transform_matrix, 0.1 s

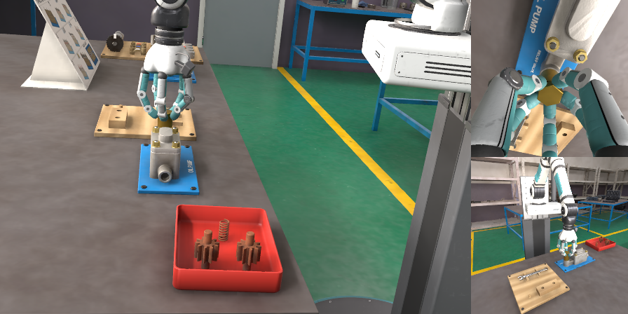R 580 57 98, 0 0 -100, 95 -32 0, 25, tips 0 -20 145, 20 -8 145, 12 18 146, -11 16 146, -19 -5 146. Camera 346 1198 441, 6 -94 -35, -99 -10 9
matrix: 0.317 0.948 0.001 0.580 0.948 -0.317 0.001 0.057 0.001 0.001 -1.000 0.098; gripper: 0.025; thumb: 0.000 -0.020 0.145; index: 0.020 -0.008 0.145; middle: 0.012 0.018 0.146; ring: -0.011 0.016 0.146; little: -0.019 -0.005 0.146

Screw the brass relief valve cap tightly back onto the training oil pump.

matrix: 0.695 0.719 0.000 0.580 0.719 -0.695 -0.001 0.058 0.000 0.000 -1.000 0.099; gripper: 0.010; thumb: 0.000 0.007 0.127; index: -0.016 0.005 0.115; middle: -0.012 -0.016 0.114; ring: 0.011 -0.015 0.114; little: 0.020 0.006 0.113
